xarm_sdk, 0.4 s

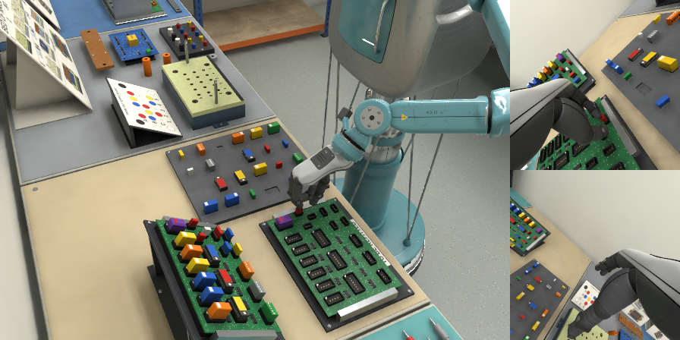R 465 68 393, 0 0 -100, 100 0 0, 96, tips 15 -12 123, 21 106 124, 4 106 125. L 463 338 47, 5 -1 -100, -100 1 -5, 7, tips 15 -30 124, 16 -59 123, 7 -43 74. Base. Camera 869 944 780, -32 -67 -67, -91 42 1
right.set_servo_cartesian([465.1, 67.6, 393.2, 179.9, -0.1, 90.0])
right.set_gripper_position(850)
right.move_thumb(15.0, -12.0, 123.1)
right.move_index(21.2, 105.6, 124.3)
right.move_middle(4.0, 106.3, 125.3)
left.set_servo_cartesian([463.2, 338.5, 46.6, -177.1, -0.6, -90.5])
left.set_gripper_position(58)
left.move_thumb(15.2, -29.6, 124.2)
left.move_index(16.2, -59.1, 123.3)
left.move_middle(6.7, -43.3, 73.8)
base.move(0.0, 0.0, 0.0)

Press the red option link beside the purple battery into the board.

right.set_servo_cartesian([467.2, 69.6, 393.0, 180.0, 0.0, 90.0])
left.set_servo_cartesian([475.9, 318.3, 64.4, -179.2, 0.0, -90.1])
left.set_gripper_position(131)
left.move_thumb(15.2, -28.6, 124.2)
left.move_index(13.1, -74.2, 127.3)
left.move_middle(6.6, -43.0, 73.3)
